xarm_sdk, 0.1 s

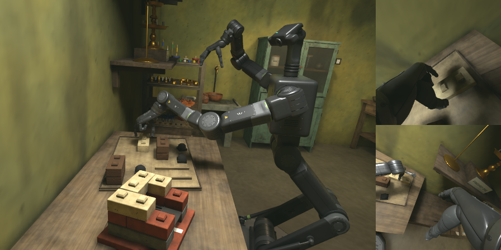R 406 -165 1240, 0 0 -100, 100 0 0, 96, tips 15 -12 123, 21 106 124, 4 106 125, -13 107 122, -28 104 102. L 684 106 873, 0 0 -100, -94 -34 0, 46, tips 15 -5 125, 15 -89 125, 6 -44 74, -10 -40 66, -22 -39 59. Base. Camera 233 1209 1324, 19 -93 -31, -97 -22 8
right.set_servo_cartesian([405.9, -164.5, 1240.1, -179.9, 0.0, 90.0])
right.set_gripper_position(850)
right.move_thumb(15.0, -12.0, 123.1)
right.move_index(21.1, 105.6, 124.2)
right.move_middle(4.0, 106.3, 125.3)
right.move_ring(-12.5, 106.7, 121.6)
right.move_little(-28.1, 104.4, 102.2)
left.set_servo_cartesian([684.1, 105.7, 873.4, 179.9, -0.1, -70.0])
left.set_gripper_position(405)
left.move_thumb(14.8, -5.3, 124.7)
left.move_index(14.7, -88.6, 125.4)
left.move_middle(6.5, -43.5, 73.8)
left.move_ring(-9.9, -40.3, 66.1)
left.move_little(-21.7, -39.4, 59.4)
base.move(0.0, 0.0, 0.0)

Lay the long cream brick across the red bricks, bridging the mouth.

right.set_servo_cartesian([406.3, -164.7, 1240.0, -179.9, 0.0, 90.0])
right.move_thumb(14.9, -12.0, 123.1)
left.set_servo_cartesian([684.8, 105.9, 851.2, 180.0, -0.2, -70.0])
left.set_gripper_position(406)
left.move_thumb(14.7, -5.4, 124.7)
left.move_index(14.7, -88.7, 125.4)
left.move_middle(6.5, -43.5, 74.0)
left.move_ring(-10.0, -39.9, 65.6)
left.move_little(-21.5, -39.4, 59.0)
base.move(0.0, 0.1, 0.0)
